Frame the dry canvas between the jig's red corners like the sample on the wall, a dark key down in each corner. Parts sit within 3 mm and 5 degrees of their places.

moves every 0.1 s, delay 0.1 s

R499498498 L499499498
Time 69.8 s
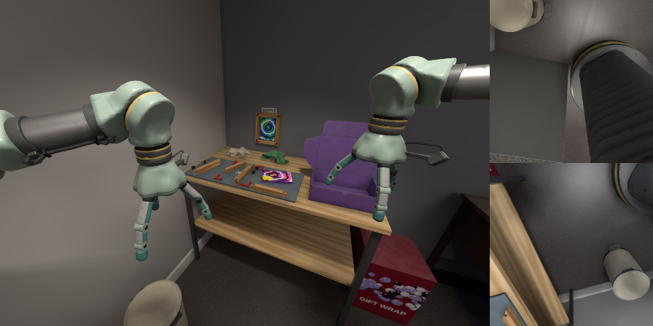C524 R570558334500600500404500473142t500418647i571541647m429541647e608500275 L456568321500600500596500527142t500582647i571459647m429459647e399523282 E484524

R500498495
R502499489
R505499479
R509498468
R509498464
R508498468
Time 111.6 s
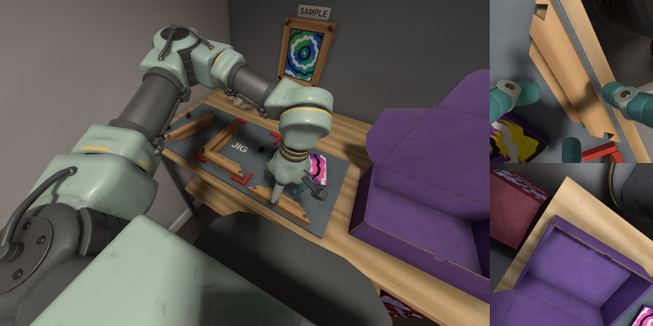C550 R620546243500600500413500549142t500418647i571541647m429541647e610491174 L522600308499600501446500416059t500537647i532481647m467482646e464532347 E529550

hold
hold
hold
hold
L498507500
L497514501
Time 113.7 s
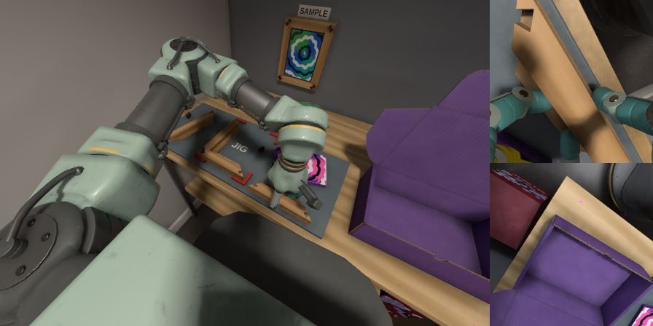C550 R620546243500600500413500549142t500418647i571541647m429541647e610491173 L522604307500600500444500417037t500528647i521486646m478486646e465533347 E529550

L493476527499468500500i498506499m501506499
L492488538499457500500e474505503
L491495543500452500500
L490498544500451500500
L490499543500451500500
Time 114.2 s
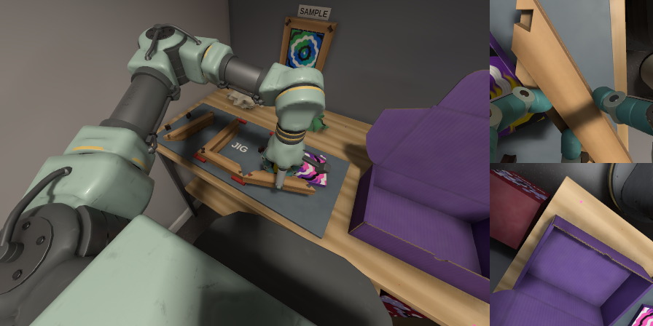C550 R620546243500600500413500549142t500418647i571541647m429541647e610491174 L520596318500600500483500401037t500528647i521487646m478487646e456532347 E529550

L491499543500451500500i499506498
L491498543501451500500
L491498543501451500500
L490498543501451500500
L490499543500451499500
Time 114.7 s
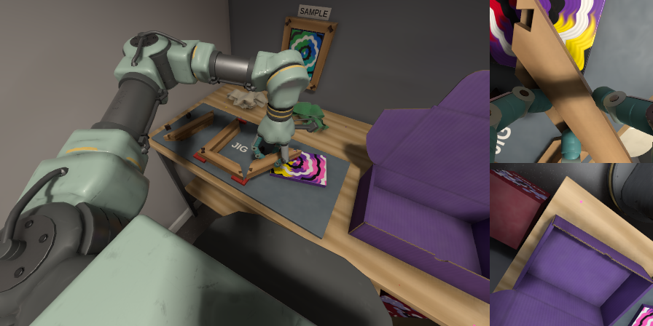C550 R620546243500600500413500549142t500418647i571541647m429541647e610491173 L517596337500600500552500415037t500528647i522487646m478487646e448535348 E529550

L490499542500451499500
L490499542500451499500
L491499542501451500500
L491499543501451500500
L491499543500451500500
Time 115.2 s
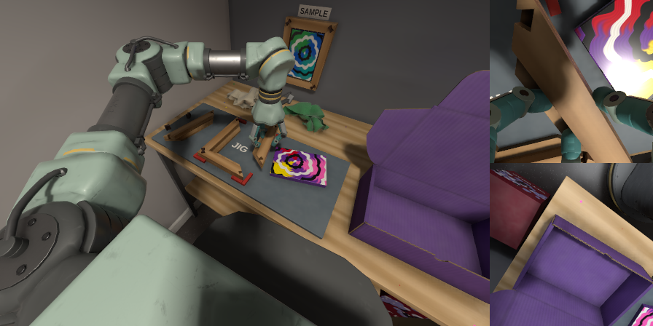C550 R620546243500600500413500549142t500418647i571541647m429541647e610491173 L514596355501600500596499470037t500528647i522487646m478487646e443538348 E529550

L491498543500451500500
L491498542500451500500
L490498542501451500500e507508501
L491499542501452500500t500491497i500505499m501505499e510509501
L491503541501453499500
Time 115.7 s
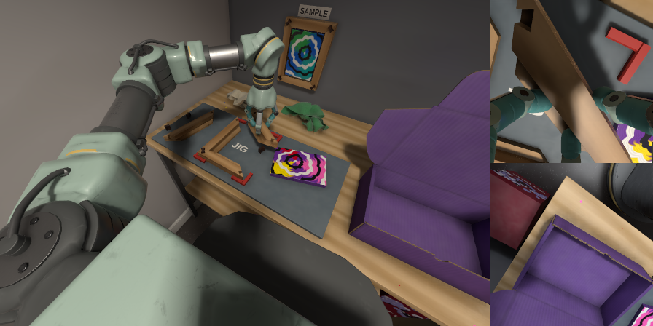C550 R620546243500600500413500549142t500418647i571541647m429541647e610491173 L510596373500600500591500541037t500528647i522487646m478487646e444540348 E529550

L492507537500457499500
L494513526500469500500
L496517514500483500500
L498513504
L499507500
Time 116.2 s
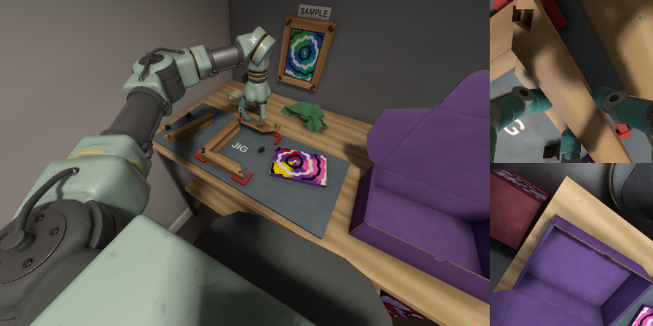C550 R620546243500600500413500549142t500418647i571541647m429541647e610491173 L508600387500600500557500582038t500528647i522487646m478487646e448545349 E529550

hold
hold
hold
L499504498501501499500
L498509497502501498500
L497513496
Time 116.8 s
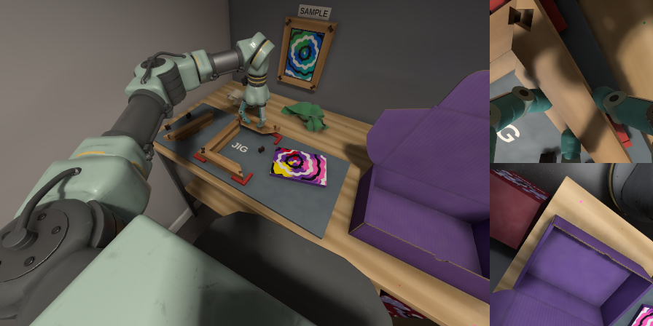C550 R620546243500600500413500549142t500418647i571541647m429541647e610491173 L508603387501600501556499583038t500528647i522487646m478487646e448547349 E529550

L497513496501500498500
L497513496
L498513497t500493497i500504499m501504499
L499510498t500498499i500501500m500501500
Lt500501500i501500500m499500500
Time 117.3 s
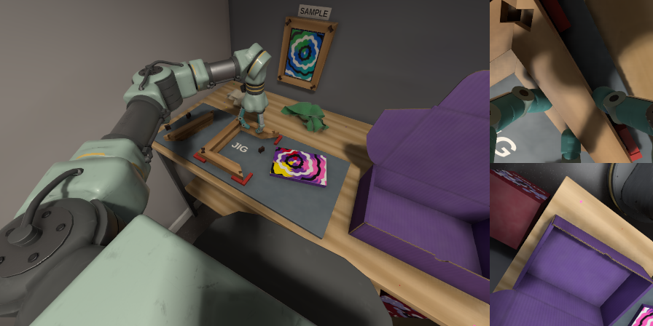C550 R620546243500600500413500549142t500418647i571541647m429541647e610491173 L507609386503600502556497583038t500528647i522487646m478487646e445551348 E529550

Lt500502500i502499500m498499500
L499499499t500503500i503498500m497498500
Lt500504500i505498500m495498500
Lt500505500i506497501m494497501
Li505498501
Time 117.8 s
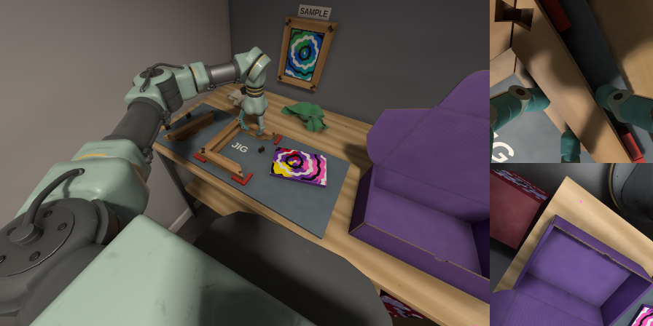C550 R620546243500600500413500549142t500418647i571541647m429541647e610491173 L507610386503600502556497583045t500532647i525485646m475485646e445552348 E529550

hold
L499496499t500500499i502499500m498499500
L499488499
L499478498500502500500
L500466495500506500500i501500500
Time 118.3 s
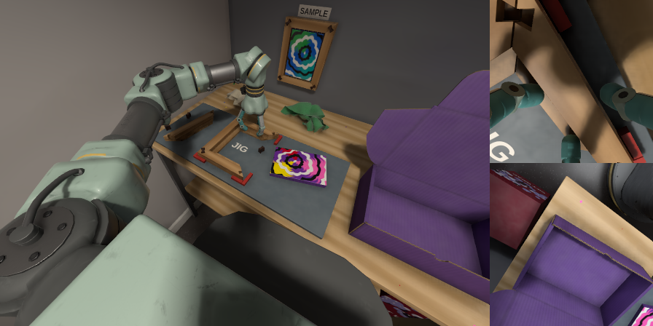C550 R620546243500600500413500549142t500418647i571541647m429541647e610491173 L507609386503600502556497583054t500535646i530483647m470482647e445551348 E529550

L501464488501515501500t500494500i494504500m506504500
L503473477501529501500t500489500i490506500m510506500
L504487468501540502500t500489500i490506500m510506500
L505496464500547502500t500492500
L505499463500549502500t500497499i495503498m505503498
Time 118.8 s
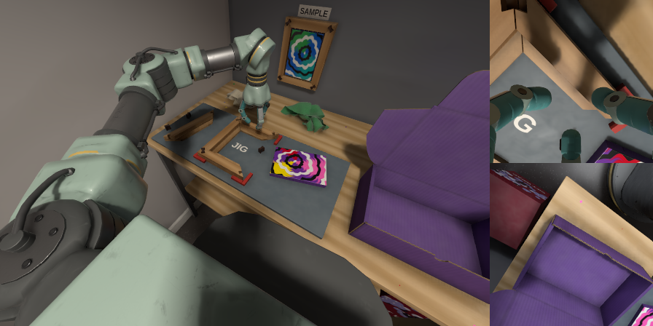C550 R620546243500600500413500549142t500418647i571541647m429541647e610491173 L508598380502600502576497564036t500526646i522487647m477487647e443544348 E529550

L505499463499550502500t500499500i499501500m502501500
L505499462499550502500i499501500m501501500
L505499462499549501500t500496499i496503498m504503498e501497500
L504502466499544501500t500500501i499500500m501501500
L503508475500532500500t500500501i499500500m501501500
